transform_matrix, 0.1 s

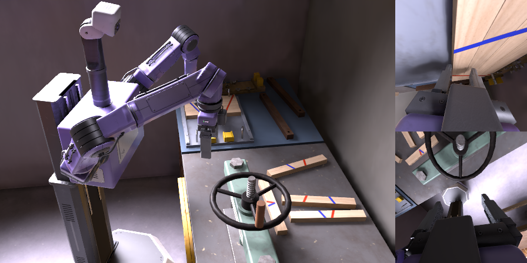R 470 -187 460, 0 0 -100, 0 -100 0, 94. L 324 641 58, 47 41 -79, -31 91 29, 45. Base. Camera 667 -1169 1197, -19 80 -57, 98 22 -1
right matrix: 1.000 -0.001 0.000 0.470 -0.001 -1.000 0.000 -0.187 0.000 0.000 -1.000 0.460; gripper: 0.094
left matrix: -0.829 -0.309 0.467 0.324 -0.109 0.907 0.406 0.641 -0.549 0.285 -0.786 0.058; gripper: 0.045
base: 0.000 0.000 0.000

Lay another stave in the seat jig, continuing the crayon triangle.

left matrix: -0.828 -0.317 0.464 0.330 -0.117 0.905 0.410 0.637 -0.549 0.285 -0.786 0.078
